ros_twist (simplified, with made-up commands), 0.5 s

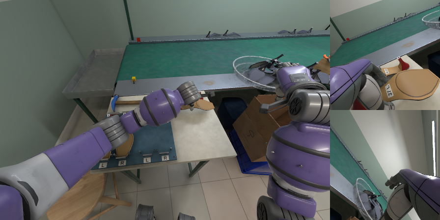R 584 -342 253, 55 -44 -71, 81 7 58, 96, tips 15 -12 123, 21 106 124, 4 106 125, -13 107 122. L 613 -53 69, 9 -25 -96, -97 -26 -3, 43, tips 14 -17 124, 24 -76 125, 6 -75 125, -10 -41 58. Base. Head 10 50. Camera 188 13 510, 63 11 -77, 17 -99 0

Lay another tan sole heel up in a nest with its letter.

right_twist: {linear: {x: 0.000, y: 0.000, z: 0.000}, angular: {x: 0.00, y: 0.00, z: 0.00}}
right_gripper: {position: 0.096}
right_thumb: {thumb_x: 0.000, thumb_y: 0.000, thumb_z: 0.000}
right_index: {index_x: 0.000, index_y: 0.000, index_z: 0.000}
right_middle: {middle_x: 0.000, middle_y: 0.000, middle_z: 0.000}
right_ring: {ring_x: 0.000, ring_y: 0.000, ring_z: 0.000}
left_twist: {linear: {x: -0.066, y: 0.091, z: 0.016}, angular: {x: 0.00, y: 0.00, z: -0.67}}
left_gripper: {position: 0.029}
left_thumb: {thumb_x: 0.002, thumb_y: 0.001, thumb_z: 0.000}
left_index: {index_x: 0.000, index_y: 0.000, index_z: 0.000}
left_middle: {middle_x: 0.000, middle_y: 0.000, middle_z: 0.000}
left_ring: {ring_x: -0.002, ring_y: -0.003, ring_z: -0.004}
cmd_vel: {linear: {x: 0.000, y: 0.000}, angular: {z: 0.000}}
head: {pan: 0.00, tilt: 0.00}
